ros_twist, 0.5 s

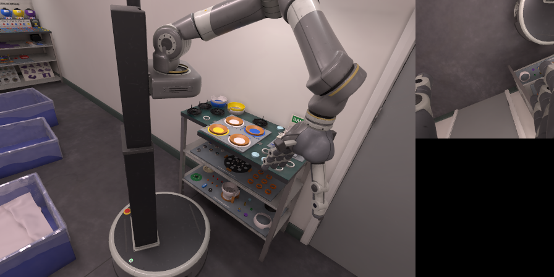R 259 -574 279, 0 0 -100, 0 100 0, 152, tips 0 -92 176, 30 90 178, 0 90 178, -30 90 178. Base. Camera -137 -908 674, 33 78 -53, 94 -33 9

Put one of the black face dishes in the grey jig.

twist: {linear: {x: -0.001, y: 0.000, z: 0.000}, angular: {x: 0.00, y: 0.00, z: 0.00}}
gripper: {position: 0.152}
thumb: {thumb_x: 0.000, thumb_y: 0.000, thumb_z: 0.000}
index: {index_x: 0.000, index_y: 0.000, index_z: 0.000}
middle: {middle_x: 0.000, middle_y: 0.000, middle_z: 0.000}
ring: {ring_x: 0.000, ring_y: 0.000, ring_z: 0.000}
cmd_vel: {linear: {x: 0.000, y: 0.000}, angular: {z: 0.436}}
